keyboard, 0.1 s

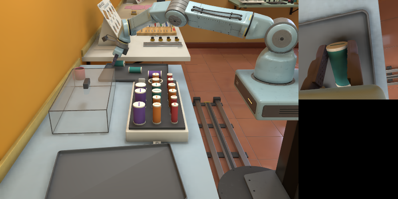R -185 475 1468, -42 91 2, 5 0 100, 30. Base. Camera 514, 0 43 90, 100 0 0

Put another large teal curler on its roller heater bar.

> d14 r7 s6 x10
